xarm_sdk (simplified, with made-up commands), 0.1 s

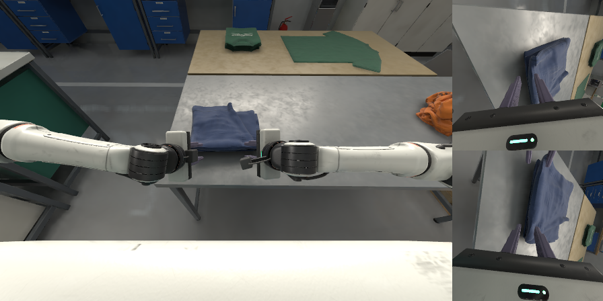R 454 -81 80, 61 22 -76, 78 3 63, 37. L 449 98 80, 62 -19 -76, 77 2 63, 37. Base. Head 0 55. Camera 142 0 523, 57 0 -82, 0 -100 0
right.set_servo_cartesian([454.1, -80.7, 79.7, 140.3, -8.9, 99.7])
right.set_gripper_position(242)
left.set_servo_cartesian([448.7, 97.9, 80.0, 140.2, 9.2, 84.2])
left.set_gripper_position(243)
base.move(0.0, 0.0, 0.0)
head.move(0.0, 54.9)

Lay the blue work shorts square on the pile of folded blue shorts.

right.set_servo_cartesian([445.5, -80.7, 93.1, 142.8, -9.3, 99.3])
right.set_gripper_position(262)
left.set_servo_cartesian([440.1, 96.9, 93.3, 142.7, 9.5, 84.6])
left.set_gripper_position(262)
head.move(0.2, 54.9)
